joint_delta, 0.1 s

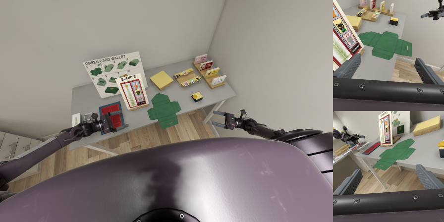R joints -3 59 -47 52 6 79 -119, 357 -398 131, 51 85 -15, 76 -53 -37, 110. L joints 31 59 -76 76 -10 48 -140, 462 201 160, 29 -90 -32, -94 -33 8, 110. Torso joints 930. Base. Camera 117 -14 822, 46 -10 -88, -20 -98 0

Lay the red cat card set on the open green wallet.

R501500500499499501500471 L501500500501499499501460
